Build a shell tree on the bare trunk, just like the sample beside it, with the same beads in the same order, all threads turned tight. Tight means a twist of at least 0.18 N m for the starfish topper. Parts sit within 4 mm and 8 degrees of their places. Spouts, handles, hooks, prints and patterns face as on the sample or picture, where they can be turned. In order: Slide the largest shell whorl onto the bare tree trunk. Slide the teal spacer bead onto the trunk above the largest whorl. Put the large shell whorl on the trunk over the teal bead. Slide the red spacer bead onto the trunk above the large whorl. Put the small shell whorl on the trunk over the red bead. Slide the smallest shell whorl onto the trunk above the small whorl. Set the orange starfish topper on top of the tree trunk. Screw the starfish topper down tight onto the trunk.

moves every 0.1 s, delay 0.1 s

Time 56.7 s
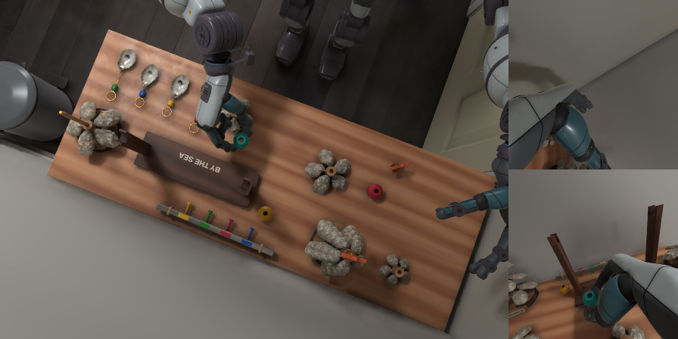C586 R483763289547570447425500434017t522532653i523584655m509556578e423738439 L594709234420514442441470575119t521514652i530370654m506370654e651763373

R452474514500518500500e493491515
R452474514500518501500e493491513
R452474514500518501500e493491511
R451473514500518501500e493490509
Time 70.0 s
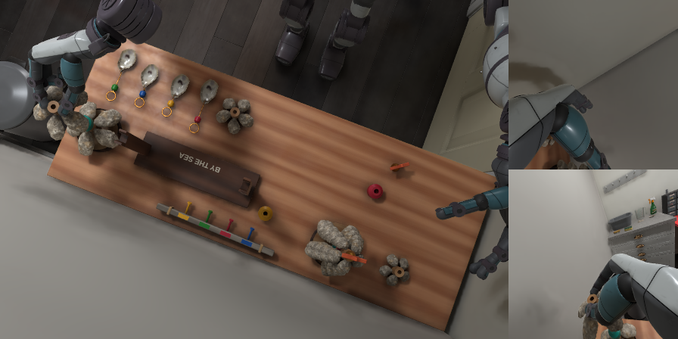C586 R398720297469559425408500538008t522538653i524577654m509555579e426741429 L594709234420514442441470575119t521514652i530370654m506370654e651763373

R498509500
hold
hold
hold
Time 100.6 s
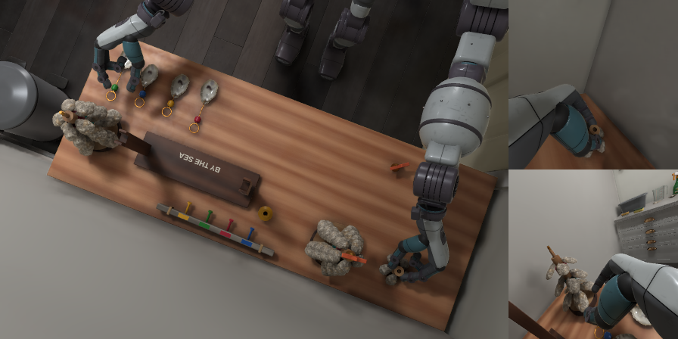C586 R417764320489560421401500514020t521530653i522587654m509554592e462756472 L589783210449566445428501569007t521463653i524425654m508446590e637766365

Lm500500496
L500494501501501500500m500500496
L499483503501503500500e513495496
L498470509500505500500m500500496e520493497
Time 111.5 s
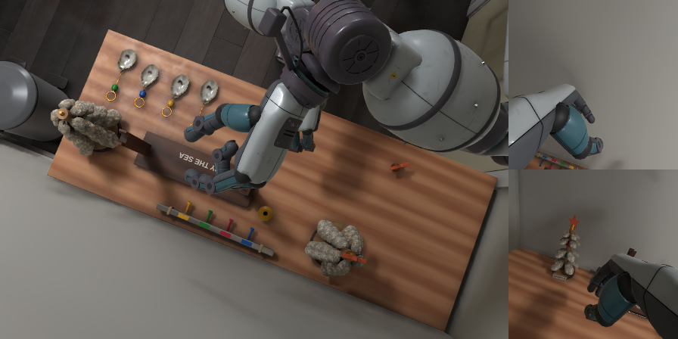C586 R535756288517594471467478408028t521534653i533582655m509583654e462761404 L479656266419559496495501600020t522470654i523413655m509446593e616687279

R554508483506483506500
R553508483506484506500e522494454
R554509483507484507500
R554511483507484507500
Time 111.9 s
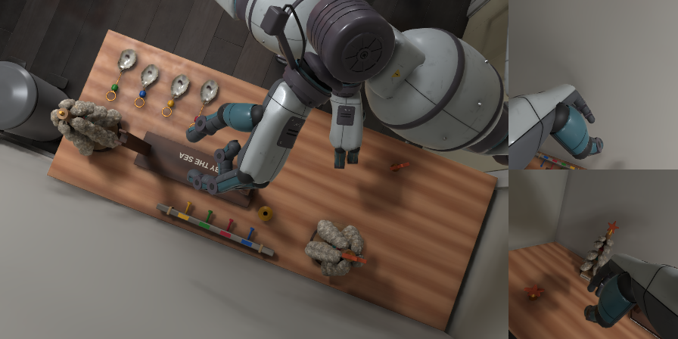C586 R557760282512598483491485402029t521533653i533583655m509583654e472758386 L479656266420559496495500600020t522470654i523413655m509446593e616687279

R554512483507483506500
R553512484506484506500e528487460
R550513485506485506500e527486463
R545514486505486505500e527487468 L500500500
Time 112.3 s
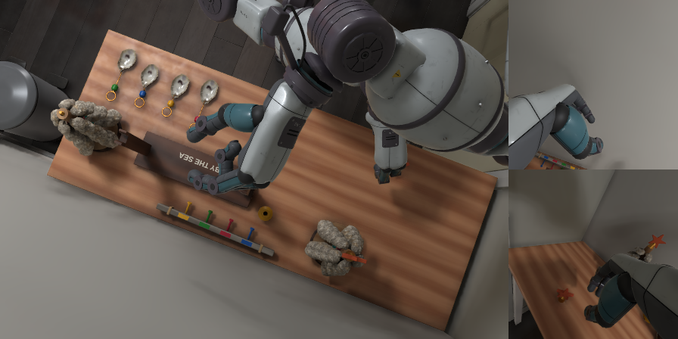C586 R578765276504600494514494401029t521533653i533583655m509583654e484753369 L479656267420559496495501600020t522470654i523413655m509446593e616687279

R536516489505488504500e522490477
R525516492503490503500
R512510495
hold
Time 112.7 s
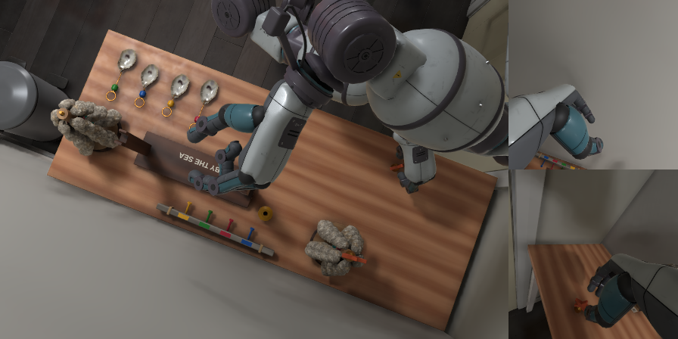C586 R589771273499600500528500404029t521533653i533583655m509583654e491750362 L479656266420559496495500600020t522470654i523413655m509446593e616687279

R500500501500500499500
R499500501
hold
R500504499
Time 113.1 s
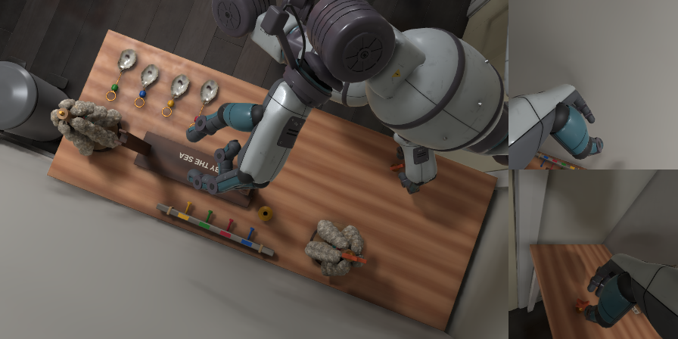C586 R589771273500600500528500404029t521533653i533583655m509583654e491750362 L479656267420559496495501600020t522470654i523413655m509446593e616687279

R499511500
R499516500
R499518500500499499500
R500516499500499499500t500503500i500497500m500497500
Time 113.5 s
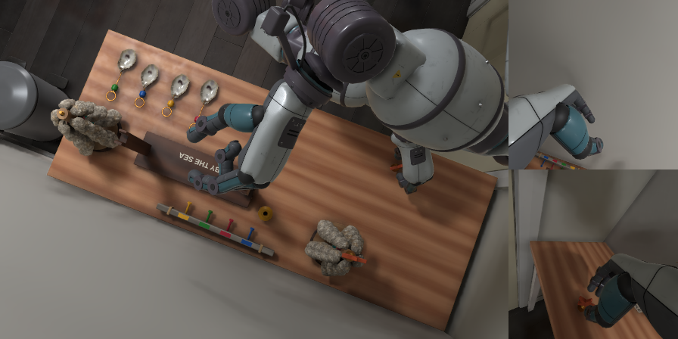C586 R589776273500600500529500404029t521533653i533583655m509583654e491752364 L479656266420559496495500600020t522470654i523413655m509446593e616687279

R499516500t500505500i500495500m500496500
R500511500i500495500m500495500
R499506501t500504500i500495500m500495500
Rt500504500i500495500m500495500
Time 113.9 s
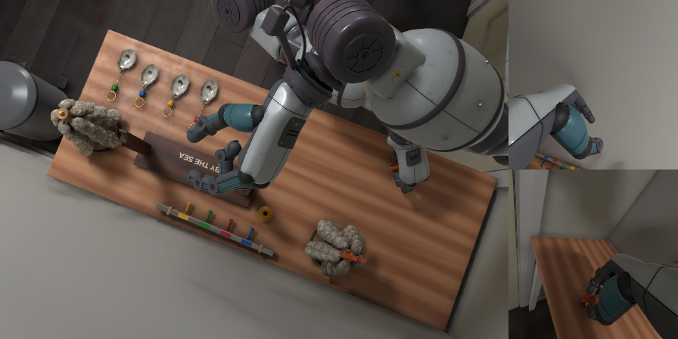C586 R589781273500600500529500404018t521538653i534577655m509577654e491753366 L479656266420559496495500600020t522470654i523413655m509446593e616687279

Ri500495500m500495500
Rt500504500i500495500m500495500
Rt500504500i500495500m500495500
Rt500504500i500494500m500495500
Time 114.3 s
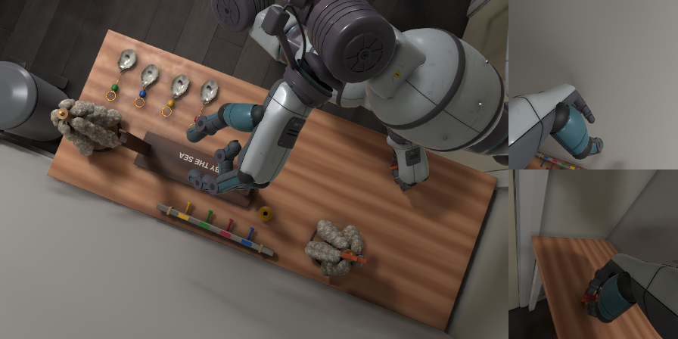C586 R589781273500600500529500404007t522543653i534571655m509571654e491753366 L479656266420559496495500600020t522470654i523413655m509446593e616687279

Rt500504500i500494500m500495500
Rt500504499i500498499m500499499
R500501500t501513496i499495497m499496497
Rt502522492i498492496m499492495
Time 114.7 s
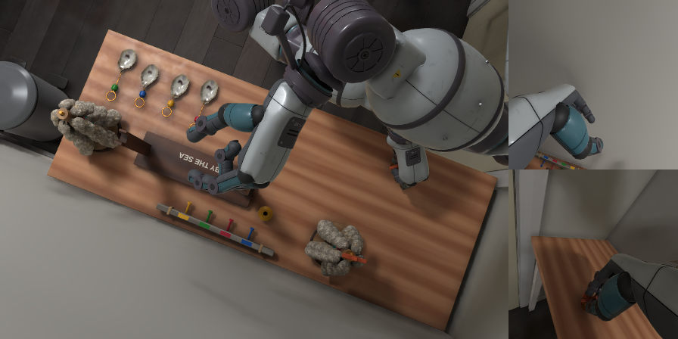C586 R589781273501600500529500404004t521544653i534568655m509569654e491753366 L479656267420559496495500600020t522470654i523413655m509446593e616687279

Rt503523492i497489496m499490495
Rt503522492i497488496m499489495
R500498500
R497490500500499500500i498488495
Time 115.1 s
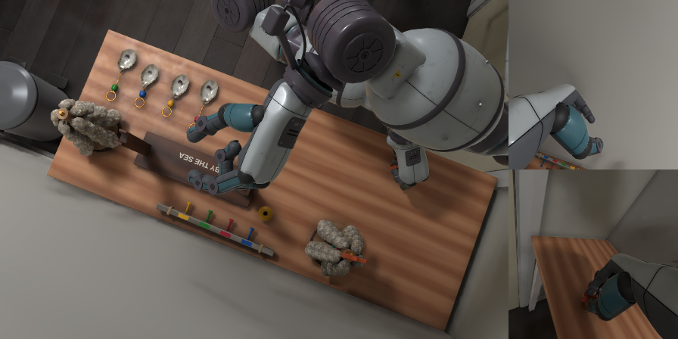C586 R589781273500600500529500404002t521546653i533568655m509568654e491753366 L479656266420559496495500600020t522470654i523413655m509446593e616687279

R492479501500498500500
R481470502500497500500e480491493
R470467504500496500500
R460467505500496500500
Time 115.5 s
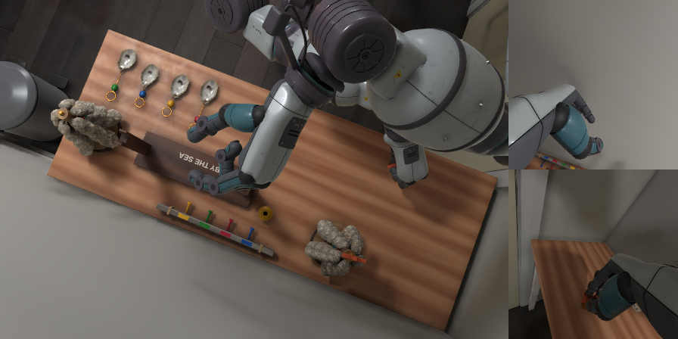C586 R582770274500600499533499405002t521546653i534568655m509569654e484750364 L479656266419559496496500600020t522470654i523413655m509446593e616687279

R454469506500496500500
R451471506501495500500
R450472506501495500500e456486506
R450473506501495500500e456485507
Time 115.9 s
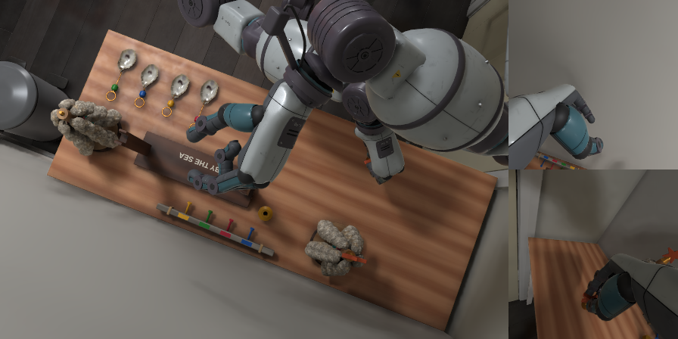C586 R563758276501600499539499408002t521546653i534568655m509569654e467746366 L479656267419559496496501600020t522470654i523413655m509446593e616687279

R450473506500496500500e457484509
R449473506500496500500
R449473507500496500500
R449474507501495500500
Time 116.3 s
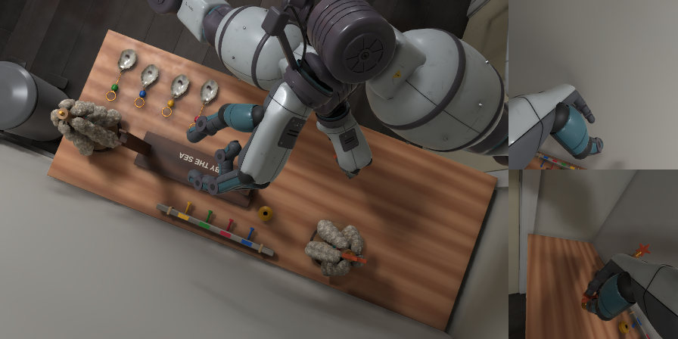C586 R543748279501600499544498410002t521546653i534568655m509569654e450740371 L479656266419559496496500600020t522470654i523413655m509446593e616687279

R449475507501495500500
R448476506500496500500
R447477506500496500500
R447478506501496500500
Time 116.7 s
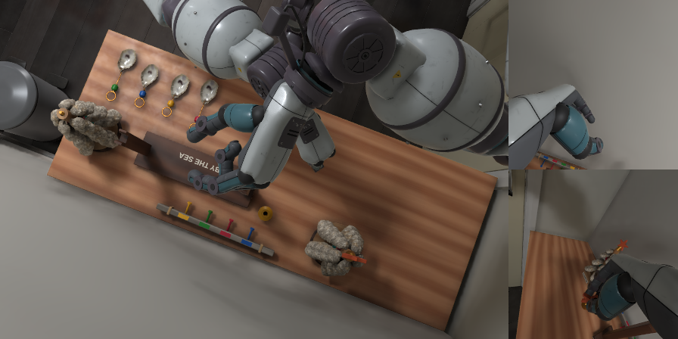C586 R525739281501600498549498413002t521546653i534568655m509569654e439734376 L479656266419559496496500600020t522470654i523413655m509446593e616687279

R447478507501495500500
R448479507500495500500
R447479506500496500500
R447480506500496500500
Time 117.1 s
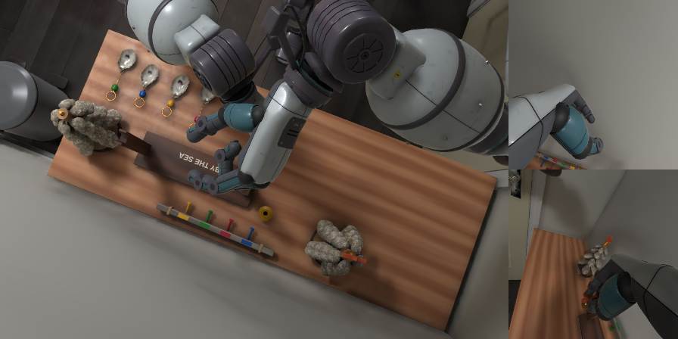C586 R501729284501600498555498417002t521546653i534568655m509569654e421724387 L479656266419559496496500600020t522470654i523413655m509446593e616687279

R447480507501496500500
R447481507501495500500
R447480507500496500500
R447481506500496500500
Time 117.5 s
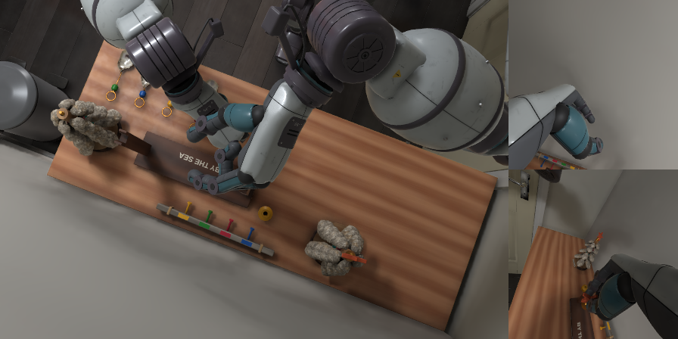C586 R479721286502600498561498420002t521546653i534568655m509569654e411715396 L479656266419559496496500600020t522470654i523413655m509446593e616687279

R446482507500496500500
R445484507500495500500
R445487507500496500500
R445490507500496500500
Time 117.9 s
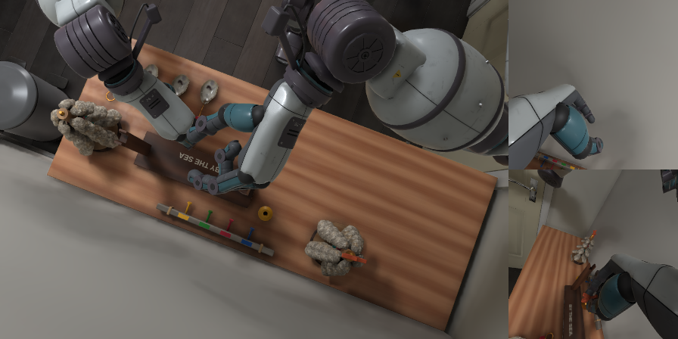C586 R457714289502600498565497424002t521546653i534568655m509569654e404708405 L479656266419559496495500600020t522470654i523413655m509446593e616687279

R444493507501496500500
R444495507501495500500
R444497507500495500500
R444499507500496501500
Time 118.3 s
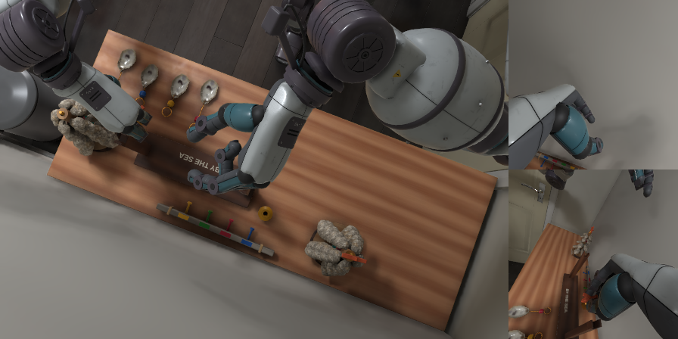C586 R435712291503600498570496429002t521546653i534568655m509569654e400703411 L479656266420559496495500600020t522470654i523413655m509446593e616687279

R443501508500496501500
R444502507500496501500
R445504507500496500500
R449506506500496500500
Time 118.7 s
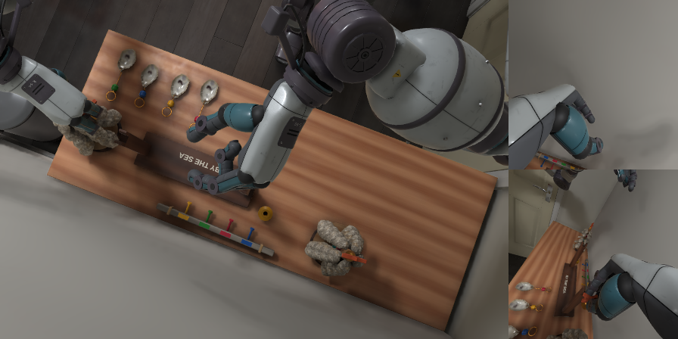C586 R412713294503600497574496433002t521546653i534568655m509569654e398699413 L479656267420559496495501600020t522470654i523413655m509446593e616687279

R455507506500496501500
R468511504501497501500
R480513502501498501500
R492510501
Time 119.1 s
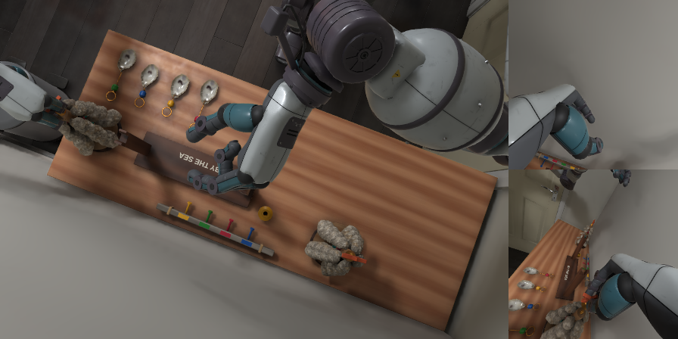C586 R397717296504600498577496437002t521546653i534568655m509569654e398698412 L479656267420559496495501600020t522470654i523413655m509446593e616687279

Rt504522491
hold
hold
R500500500
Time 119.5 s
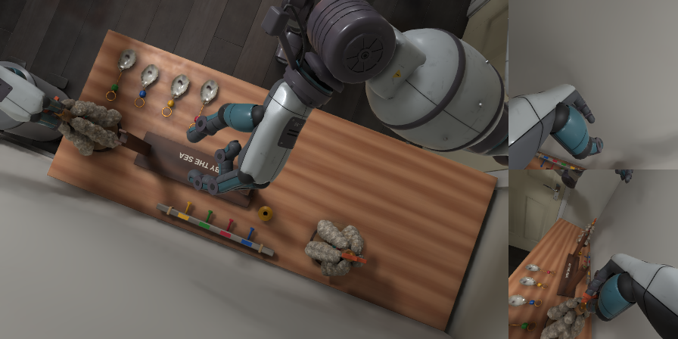C586 R397718296503600498577496437002t522546653i534568654m509568654e398698412 L479656267420559496495501600020t522470654i523413655m509446593e616687279

R500502499
R500503499
R500505499
R500505500
R500505500
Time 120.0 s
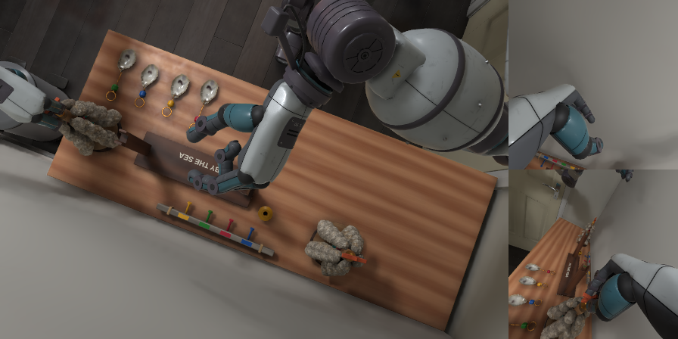C586 R397719295503600498577496437002t522546653i534568654m509568654e398699412 L479656266420559496495500600020t522470654i523413655m509446593e616687279

R500505500
R500505500
R501505500
R500505500
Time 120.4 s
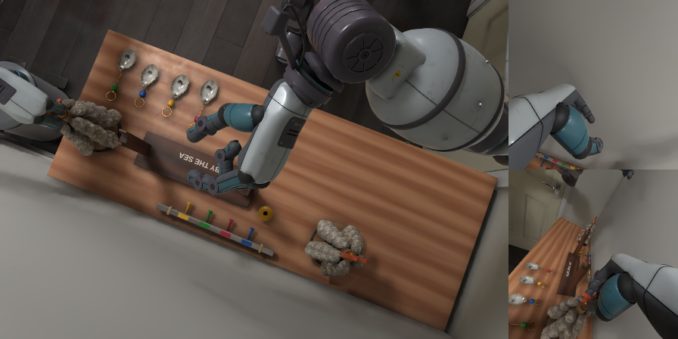C586 R397721295503600498577496437002t522546652i534568655m509569654e399700413 L479656266420559496495500600020t522470654i523413655m509446593e616687279

R500506500
R500500500
hold
hold
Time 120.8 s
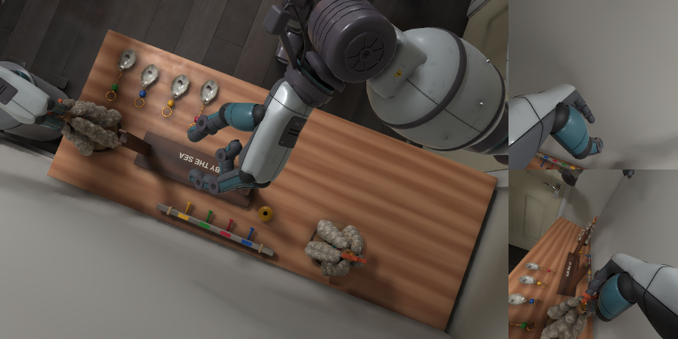C586 R397721295503600498577496437002t522546652i534568654m509568654e399700413 L479656267420559496495500600020t522470654i523413655m509446593e616687279

hold
hold
hold
R499500500499508500500
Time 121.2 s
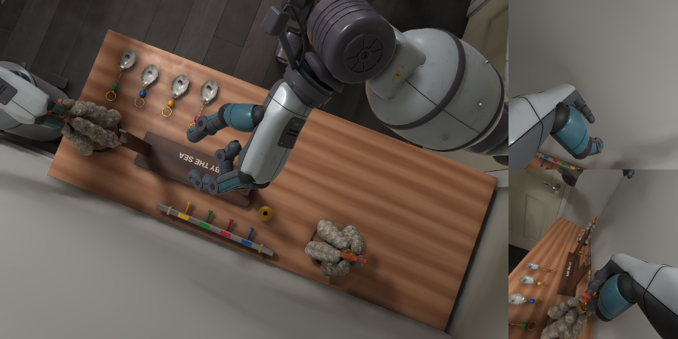C586 R397721295503600498577496437002t522546652i534568654m509568654e399700413 L479656267420559496495500600020t522470654i523413655m509446593e616687279

R499500500499515500500
R499500501500520500500
R500501500500520500500t503517495i497491497m499492497
R500500500499520500500t501506499i499497499m500497499
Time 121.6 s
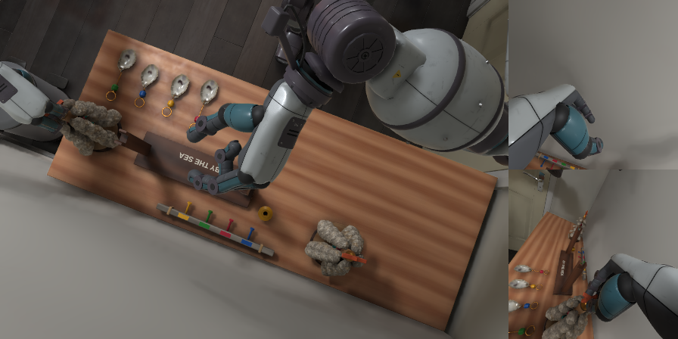C586 R397721295502600498563497422002t522546652i534568654m509569654e398700420 L479656267420559496496501600020t522470654i523413655m509446593e616687279

R500500500499518500500t500499500i501500500m500500499
R499501500499512500500i501501500m500501500
R499502501498504499500t500500499
R499502502496499498500t500500499i500501500m500500499
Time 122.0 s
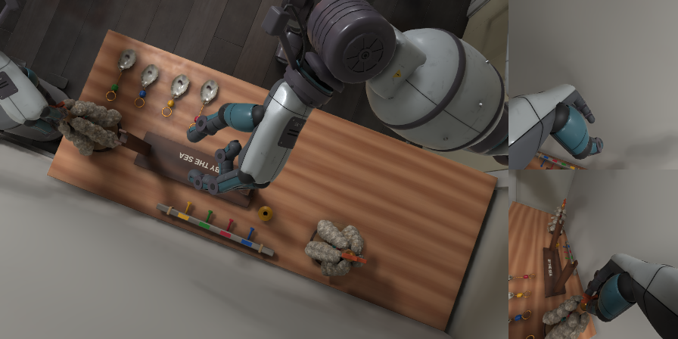C586 R397721295502600496545496411006t521543653i535569655m509571655e397699426 L479656267420559496496500600020t522470654i523413655m509446593e616687279

R498503503494496496500t501498500i500503500m500502500
R497503503492495495500t501493500i500510500m500508499
R496505505490495494500t500489501i499512500m500513500
R497504505489494494500t500488501i499512500m500513500
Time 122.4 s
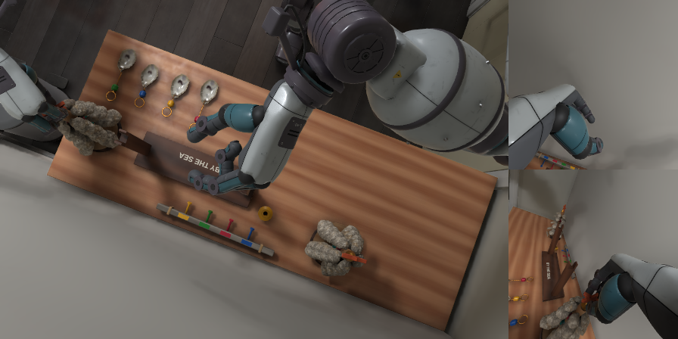C586 R396722296508599488549485414016t522539653i535576655m509576654e398702430 L479656266420559496496500600020t522470654i523413655m509446593e616687279

R497504505489493493500t500489501i499511500m500511501
R497504504488493493500t500489500i500511500m500509500
R496505503489494493500t500493500
R490504498493496496500t500497500
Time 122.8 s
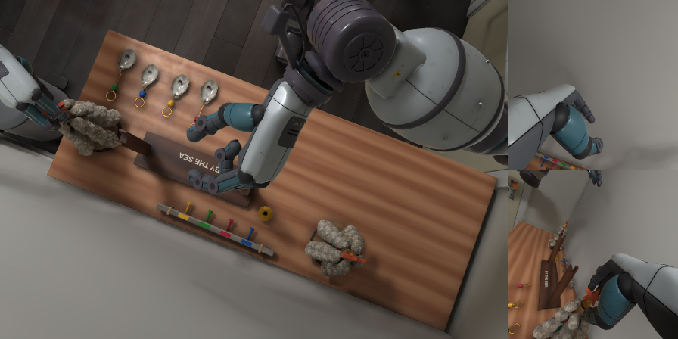C586 R395723297519594473554467423045t522525653i534590655m509591654e401709433 L479656267420559496495501600020t522470654i523413655m509446593e616687279

R483502492
R479500493
R478501499
R480500509e496493500
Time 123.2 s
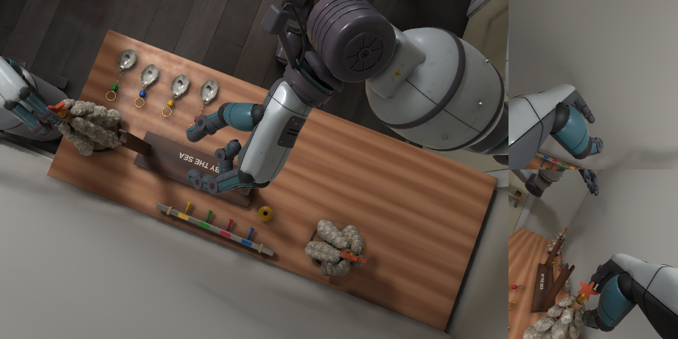C586 R389724295522593469555462426048t522524653i534593655m509592654e402709428 L479656266420559496495501600020t522470654i523413655m509446593e616687279

R484500516500499500500e496493509
R492499522
R500500523
R509500521i499497500
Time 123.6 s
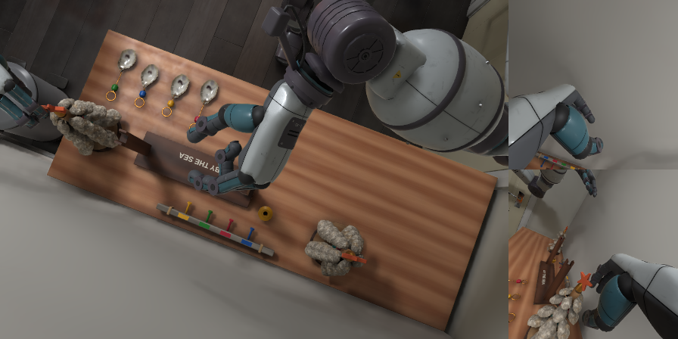C586 R384724301523593470556462426050t522524653i534595655m509592654e401707434 L479656266420559496496500600020t522470654i523413655m509446593e616687279

R515501518
R519501516i500496499
R521502513i501495499
R523502508
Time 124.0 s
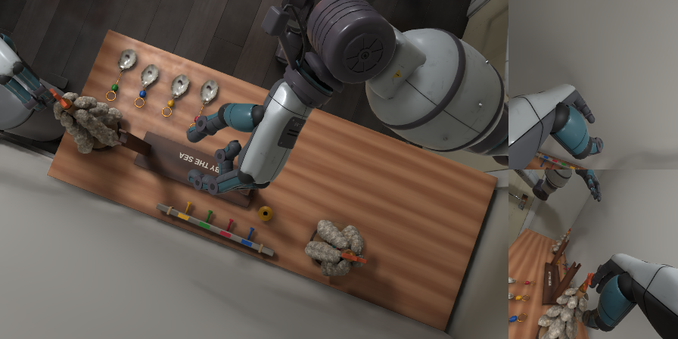C586 R389724309522592469556462426049t522524653i533594655m509592654e401706444 L479656266420559496496500600020t522470654i523413655m509446593e616687279

R523503501500498500500
R521503492
R517503484e500503488
R510503478
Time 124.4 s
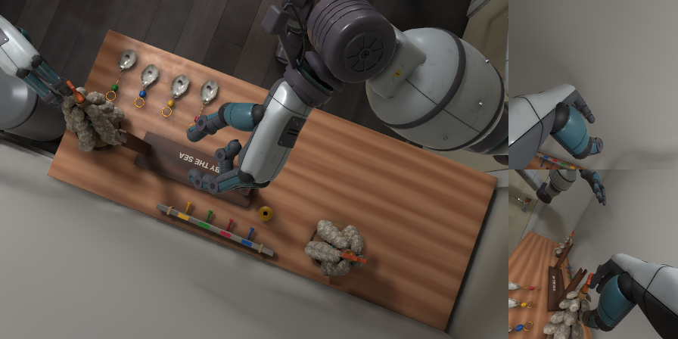C586 R398724308523592469556462427048t522524653i534592654m509592654e402707444 L479656267420559496495501600020t522470654i523413655m509446593e616687279

R501503476
R492504478
R486503481i500500501
R482502483501499500500i500501501
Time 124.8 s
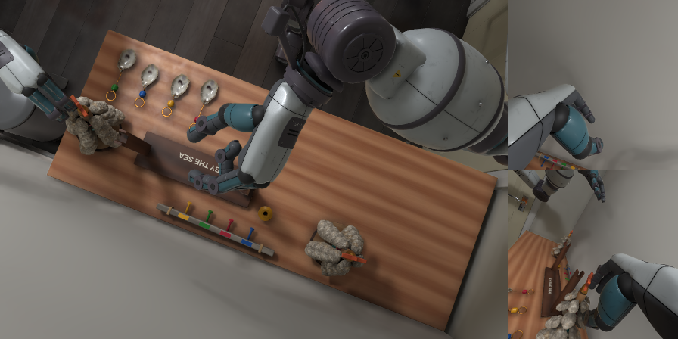C586 R397724300523592470557462427047t522524653i534590654m509592654e402709435 L479656266420559496495500600020t522470654i523413655m509446593e616687279

R480501485
R479501490i500502500
R478500496
R480500506i501503500
